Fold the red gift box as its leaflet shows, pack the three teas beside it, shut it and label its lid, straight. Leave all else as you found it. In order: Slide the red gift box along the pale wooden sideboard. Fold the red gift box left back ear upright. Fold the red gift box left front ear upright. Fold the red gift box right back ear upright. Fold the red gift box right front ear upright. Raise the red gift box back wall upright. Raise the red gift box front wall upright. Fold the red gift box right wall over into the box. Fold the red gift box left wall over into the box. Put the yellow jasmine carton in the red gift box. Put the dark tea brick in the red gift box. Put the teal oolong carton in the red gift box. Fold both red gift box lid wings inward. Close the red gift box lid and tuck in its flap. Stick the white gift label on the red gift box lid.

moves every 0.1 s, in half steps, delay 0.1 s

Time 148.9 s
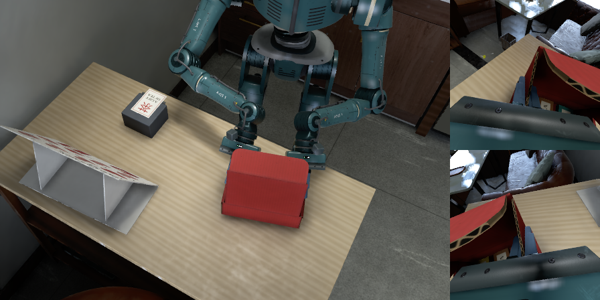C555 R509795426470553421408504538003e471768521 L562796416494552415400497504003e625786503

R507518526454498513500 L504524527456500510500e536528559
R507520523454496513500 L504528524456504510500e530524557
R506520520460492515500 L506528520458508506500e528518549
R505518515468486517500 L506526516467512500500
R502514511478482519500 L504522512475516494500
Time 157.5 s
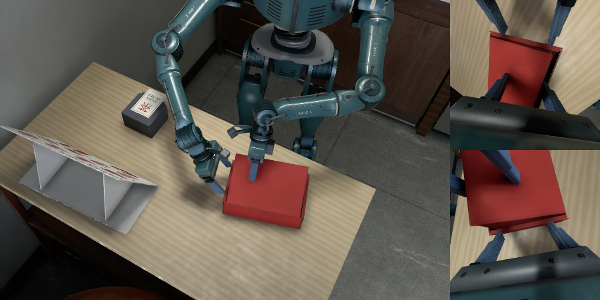C555 R507812440550586489479500402090e460745515 L529806443494596472521529594065e605748473

L506522520533500493500
L508528531536500492500
L509532534528500494500
L504530527517500496500
L502524515
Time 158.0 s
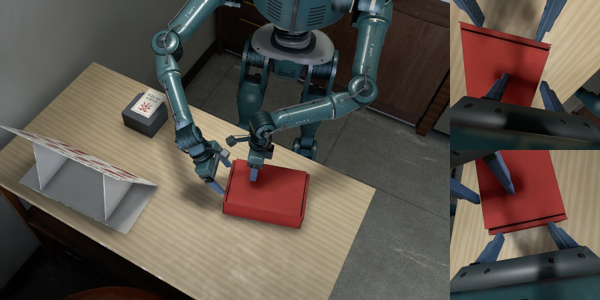C555 R507812440550586490479500402091e460745515 L531812449500600498522502598064e601750475

L501516506
L501512503
hold
hold
R496468502 L503470502
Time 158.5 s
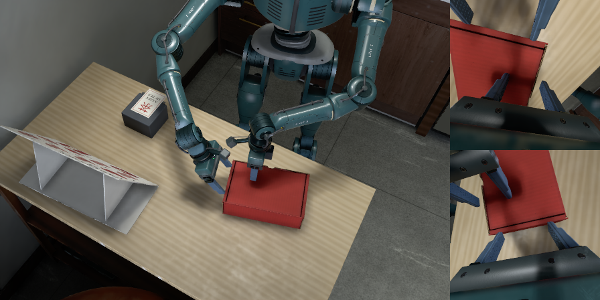C555 R507812440550586489479500402090e460745515 L531813449500600498522502598064e601751475

R492432509e466460512 L509434496504500500492e515466484
R472430529498504506500 L526426474504500505500
R453462555499508513500 L546450454504500509483
R436488571499510516500 L562474435503500514500
R429498578499510516503 L569484428504500517489
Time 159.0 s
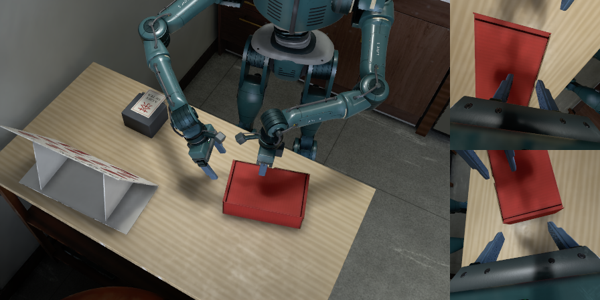C555 R500801448543589487476498403091e451738522 L538801443496600501522500598045e607745472

R426504586501510517500 L575488427503500514500
R426504586501512517500e450474579 L573488426503500514489
R427504584501512517500e457470579 L573490426503500514500
R427504584501510517500e462478585 L570490431503500514500
R426504586501510517500e468484591 L545494455
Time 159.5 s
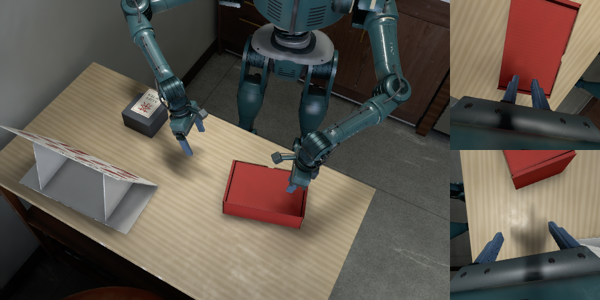C555 R481801470528595483466493406094e436731543 L557798424483598505522499598026e622744471

R425504588501510517503 L516498482
R426504586501510517500 L498500499497500501500
R428506587501510517500
R429504585501510517500
R428502587501510517500
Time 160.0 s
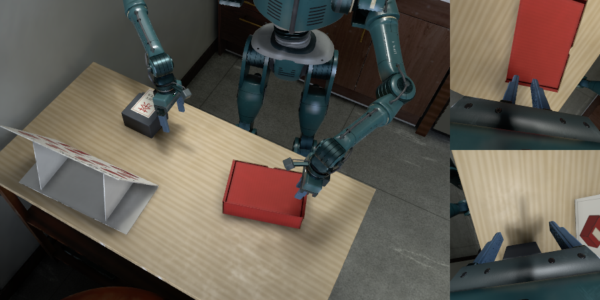C555 R462802493511598481459487410097e430727567 L560797420480598504522500598026e625743471

R428502587501510517500
R428504587501512517504
R429504585500512519500
R432502580501510517500e519482581
R457500553502506511500e514490552
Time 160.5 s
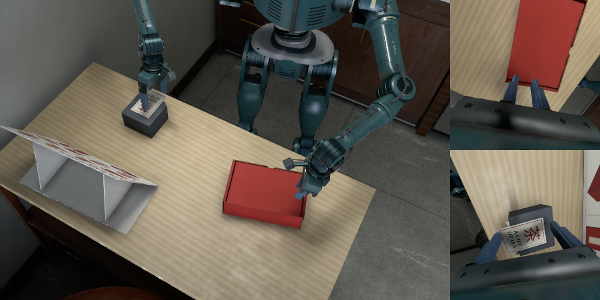C555 R444803515493598481453480414101e432722591 L560797420480598504522500598026e625743471

Re504498519
hold
R499502497
R500502500500500500500
hold
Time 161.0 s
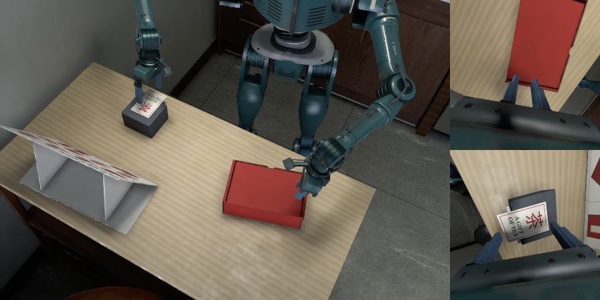C555 R440803520490598482452479415101e433721598 L560797420480598504522500598026e625744471

R500502500
R503516502
R507534504
R505542503
R502540501
R498524496
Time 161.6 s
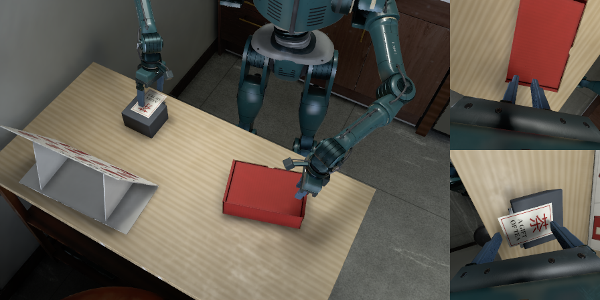C555 R441809520490598482452479415101e433722595 L560797420480598504522500598026e625744471

R494506491
R493488488
R495478490500500500490
R495476492
R495476490499500502477
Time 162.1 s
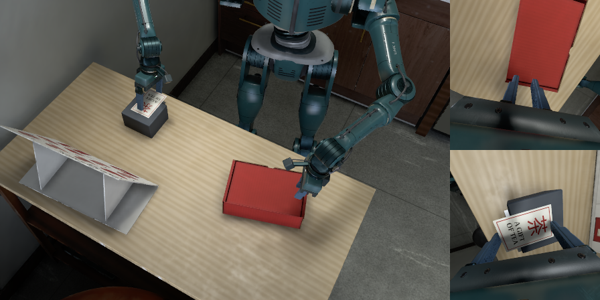C555 R440809518490598482452480415100e432722594 L560797420480598504522500598026e625744471

R490480482499500502500
R496488488503500499482
R497492493504500498500
R497498498504500498482
R499502502504500498500
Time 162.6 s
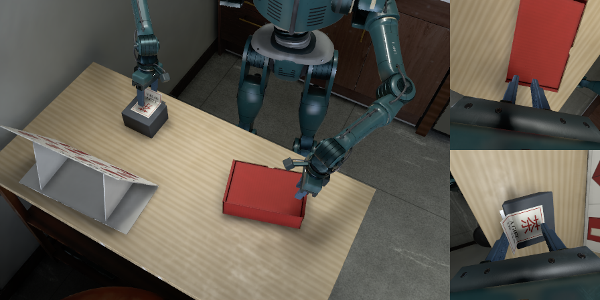C555 R439805516491598484452481414060e432722592 L560797420480598504522500598026e625744471

R503504507504500498483
R506504509
R507506512501500498483
R507506512
R506504513500502500482
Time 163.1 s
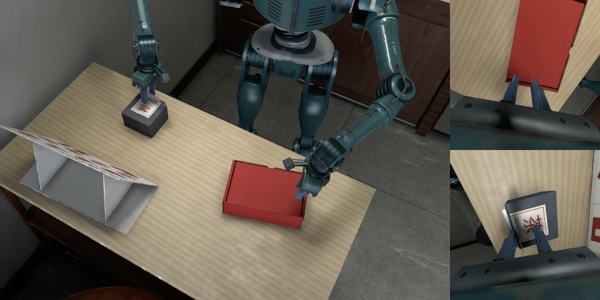C555 R439806517492599486452484414030e432722593 L560797420480598504522500598026e625744471

R506504513
R507504512500500500483
R507502512
R506502509
hold
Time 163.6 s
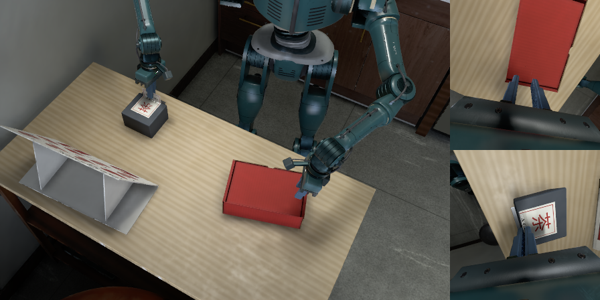C555 R442807522493599487451485414000e433721595 L560797421480598504522501598026e625744471

hold
R499500497
R498496496
R493480488493500503500
R488460478488500507500
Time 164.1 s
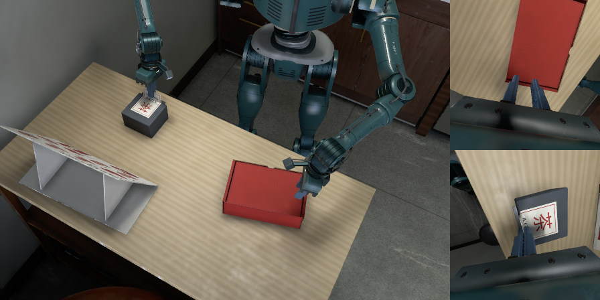C555 R442807522493599486451485414000e433721596 L560797420480598504522500598026e625744471

R483444468486500508500
R484442473490500505500
R488440478492500505500e505504515 Le500498500
R490438482492500505500
R492438486492500505500
